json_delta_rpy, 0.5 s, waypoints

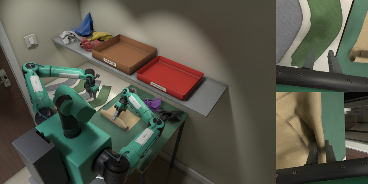R 466 126 818, -73 1 -69, -69 0 73, 16. L 491 372 871, 1 0 -100, 1 -100 0, 30. Base. Camera -263 -590 1960, 61 44 -66, 60 -80 3

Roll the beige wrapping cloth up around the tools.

{"right": {"position": {"x": 7.9, "y": 0.0, "z": -1.5}, "rotation": {"roll": 0.1, "pitch": 13.4, "yaw": 0.1}, "grip": 0.11}, "left": {"position": {"x": 0.1, "y": -0.4, "z": -0.1}}, "base": {"forward": 0.2, "left": 0.0, "turn_left": 0.0}}
